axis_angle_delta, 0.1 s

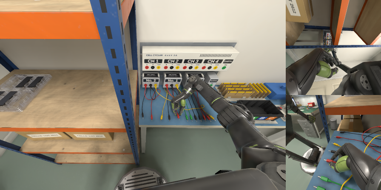R 418 -282 28, -64 5 -76, 17 98 -8, 0, tips 15 37 124, 16 58 125, 7 44 65, -10 41 58, -22 41 52. L 71 212 48, -6 -75 66, -96 22 15, 10, tips 15 -34 125, 21 -59 126, 4 -59 126, -13 -60 122, -28 -62 109. Base. Head -9 49. Camera 98 -12 610, 65 -10 -75, -15 -99 0

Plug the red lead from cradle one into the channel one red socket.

right position: 0.6 0.8 2.4; rotation: 0.03 0.00 -1.00 15.0; thumb: 0.1 0.8 -0.2; index: 0.1 -0.8 -0.2; middle: 0.0 0.1 -0.2; ring: 0.0 0.1 -0.2; little: 0.0 0.0 -0.1
left position: 0.0 0.0 0.0; gripper: 1.0; thumb: 0.0 0.0 0.0; middle: 0.0 0.0 0.0; ring: 0.0 0.0 0.0; little: 0.0 0.0 0.0
base: 0.0 0.0 0.0
